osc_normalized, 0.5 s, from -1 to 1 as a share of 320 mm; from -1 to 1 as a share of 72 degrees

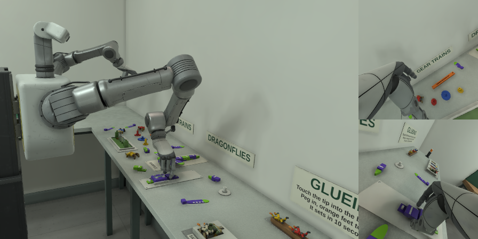R 472 -214 32, 3 -2 -100, -10 -99 1, 22, tips 14 24 133, 17 76 135, 7 48 70, -11 45 63. L 536 365 306, 0 0 -100, -100 0 0, 73, tips 9 10 133, 16 -112 134, 6 -47 80, -11 -44 72. Base. Camera -75 -1167 545, 51 82 -25, 85 -52 4

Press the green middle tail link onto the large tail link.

[-0.088, 0.163, 0.176, 0.003, 0.006, -0.167, 0.46, -0.002, 0.002, 0.003, 0.000, 0.000, 0.000, 0.000, -0.001, 0.023, 0.000, -0.005, 0.016, -0.001, 0.000, 0.001, 0.000, 0.000, 0.000, -0.42, 0.000, 0.000, 0.000, 0.000, 0.000, 0.000, 0.000, 0.000, 0.000, 0.000, 0.000, 0.000, 0.000, 0.000, 0.000]
